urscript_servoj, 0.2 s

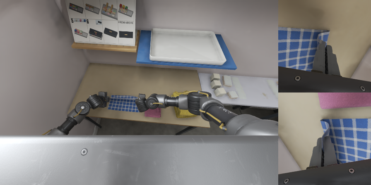R joints 44 9 -98 78 -17 -65 30, 501 -13 840, 58 3 -82, -81 10 -57, 2. L joints 5 27 -29 94 -17 -52 -41, 509 256 851, 55 -8 -83, 83 -6 56, 2. Torso joints 941. Base. Head 0 60. Camera 117 0 1620, 50 0 -87, 0 -100 0
servoj([0.7703, 0.1579, -1.7080, 1.3666, -0.3048, -1.1403, 0.5152]) # right
rq_move(251) # right
servoj([0.0924, 0.4701, -0.5033, 1.6361, -0.3008, -0.9041, -0.7214]) # left
rq_move(250) # left
set_torso([0.941])
set_base([0.000, 0.000, 0.0000])
set_head([0.0011, 1.0475])

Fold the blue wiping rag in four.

servoj([0.7559, 0.1434, -1.7780, 1.3377, -0.2386, -1.1286, 0.5204]) # right
rq_move(255) # right
servoj([0.0489, 0.4811, -0.5502, 1.6113, -0.1975, -0.8484, -0.7683]) # left
rq_move(244) # left
set_base([0.000, 0.000, -0.0001])
